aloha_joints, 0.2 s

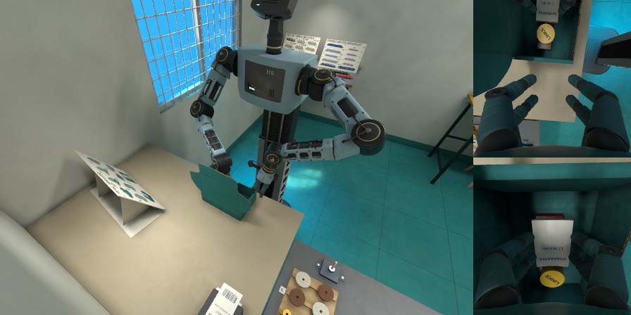R joints 41 11 -82 73 43 -75 -120, 390 -5 842, 0 0 -100, -100 -10 0, 53, tips 19 -34 131, 19 35 131, -19 35 131, -19 -34 131. L joints 70 61 -108 125 58 -58 82, 342 174 962, 7 -16 -98, -98 -17 -4, 46, tips 19 31 131, 19 -31 131, -19 -31 131, -19 31 131. Torso joints 881. Base. Camera 900 484 1711, -58 -47 -67, -63 78 0
[1.216, 1.069, -1.882, 2.187, 1.016, -1.011, 1.428, 0.41, 0.019, 0.031, 0.131, 0.019, -0.031, 0.131, -0.019, -0.031, 0.131, -0.019, 0.031, 0.131, 0.709, 0.184, -1.436, 1.275, 0.757, -1.303, -2.090, 0.47, 0.019, -0.034, 0.131, 0.019, 0.035, 0.131, -0.019, 0.035, 0.131, -0.019, -0.034, 0.131, 0.881, 0.000, 0.000, 0.000]

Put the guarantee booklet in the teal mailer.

[1.216, 1.068, -1.881, 2.186, 1.016, -1.011, 1.427, 0.42, 0.019, 0.032, 0.131, 0.019, -0.032, 0.131, -0.019, -0.031, 0.131, -0.019, 0.031, 0.131, 0.701, 0.179, -1.439, 1.254, 0.749, -1.282, -2.092, 0.48, 0.019, -0.035, 0.131, 0.019, 0.036, 0.131, -0.019, 0.036, 0.131, -0.019, -0.035, 0.131, 0.881, 0.000, 0.000, 0.000]
